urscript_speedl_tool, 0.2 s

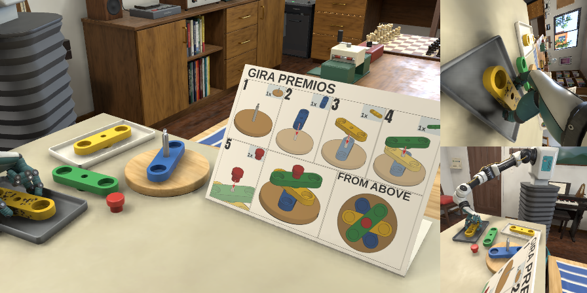R -410 517 794, 51 84 -21, 37 1 93, 61, tips 15 9 124, 24 84 126, 7 84 126, -10 41 64, -22 40 58. Base. Camera 544, 0 44 90, 100 0 0

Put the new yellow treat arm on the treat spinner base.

speedl(in_tool([-0.017, -0.005, -0.030, 0.00, 0.00, 0.00]), a=5)
rq_move(83)
set_thumb([0.000, -0.013, 0.000])
set_index([0.000, 0.011, 0.000])
set_middle([-0.005, 0.011, 0.000])
set_ring([0.000, 0.000, 0.000])
set_little([0.004, -0.001, 0.005])
set_base([0.000, 0.000, 0.00])
